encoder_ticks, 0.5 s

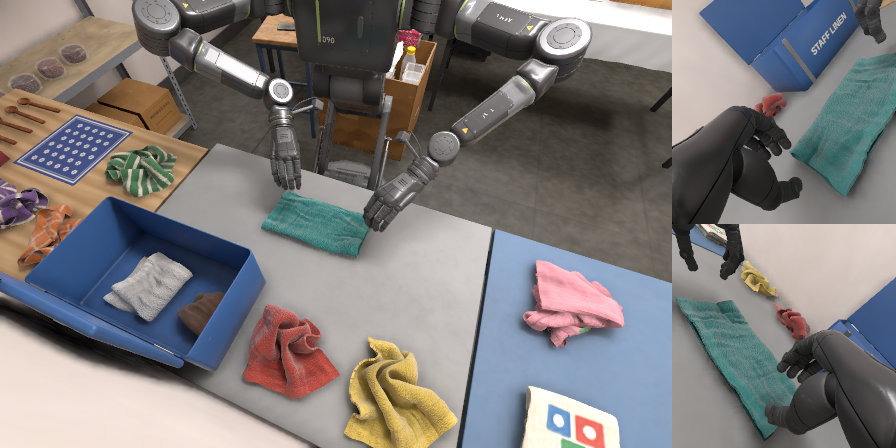R joints 99 33 -126 127 6 -63 107, 449 -42 863, 34 13 -93, 85 39 37, 40, tips 15 19 125, 21 74 126, 4 74 125, -13 75 122, -28 77 109. L joints 103 60 -127 109 13 -10 75, 516 195 861, 29 -22 -93, -71 60 -36, 36, tips 15 -21 124, 21 -72 125, 4 -72 125, -12 -73 122, -28 -74 109. Torso joints 261. Base. Camera 969 207 1514, -53 -14 -84, -25 97 0
3179,2419,620,3495,2114,1331,3264,40,15,19,125,21,74,126,4,74,125,-13,75,122,-28,77,109,3220,2727,600,3291,2200,1939,2902,36,15,-21,124,21,-72,125,4,-72,125,-12,-73,122,-28,-74,109,261,0,0,2048

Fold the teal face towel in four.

3295,2382,582,3406,2244,1628,3150,39,15,19,125,21,73,126,4,74,125,-13,75,122,-28,77,109,3383,2547,378,3067,2171,2292,2990,36,15,-21,124,21,-72,125,4,-73,125,-12,-73,122,-28,-74,109,261,0,0,2048
